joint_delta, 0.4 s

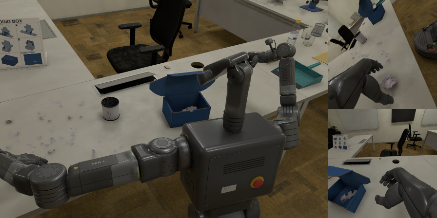R joints 63 43 3 86 73 -99 27, 561 -348 262, 0 64 -77, 100 0 0, 37, tips 15 21 124, 21 73 125, 4 72 125, -12 73 122, -28 75 109. L joints 89 98 -96 60 137 -82 -101, 296 658 42, 0 0 -100, -58 82 0, 88, tips 15 5 124, 21 -98 126, 4 -98 125, -13 -98 122, -27 -96 107. Torso joints 180. Base. Camera -514 435 963, 74 -27 -61, -29 -95 6

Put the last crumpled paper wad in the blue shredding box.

R500500500500500500500499t500500500i500500500m500500500r500500500l500500500 L495497489497510510490501t500500500i500500500m500500500r500500500l499497499 B500500500
